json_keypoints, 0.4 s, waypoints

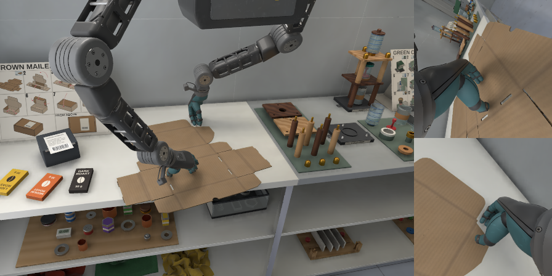R 288 1 21, -45 -3 -89, 89 7 -46, 32, tips 15 21 124, 21 68 124, 4 69 124, -12 73 122. L -12 175 15, 46 -3 -89, -5 100 -6, 59, tips 7 -12 123, 17 -86 125, 4 -85 125, -12 -85 122. Base. Camera -872 456 762, 77 -33 -55, -37 -93 5
{"right": {"points": [342.5, 4.8, 128.2, 264.8, -0.4, 33.3, 311.1, 3.2, 9.5], "thumb": [15.3, 21.1, 123.9], "index": [20.9, 68.1, 124.1], "middle": [3.8, 68.6, 124.1], "ring": [-12.5, 72.9, 121.7]}, "left": {"points": [-67.3, 178.2, 121.0, -13.4, 213.8, 12.6, -9.8, 135.3, 17.1], "thumb": [7.3, -11.9, 123.4], "index": [16.8, -86.3, 124.7], "middle": [3.9, -84.9, 125.4], "ring": [-12.5, -85.2, 121.6]}, "base": [0.0, 0.0, 0.000]}

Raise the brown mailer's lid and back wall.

{"right": {"points": [336.4, 0.7, 124.7, 253.3, -4.9, 33.1, 307.2, -1.3, 4.4], "thumb": [15.3, 21.0, 123.9], "index": [20.6, 78.0, 126.3], "middle": [4.8, 76.6, 126.0], "ring": [-12.5, 74.0, 121.7]}, "left": {"points": [-64.0, 181.8, 107.2, -11.1, 219.2, -1.5, -8.1, 139.0, 2.1], "thumb": [24.6, -6.9, 125.1], "index": [24.2, -82.4, 125.7], "middle": [4.1, -84.1, 125.4], "ring": [-12.5, -85.0, 121.6]}, "base": [0.0, -0.1, 0.000]}
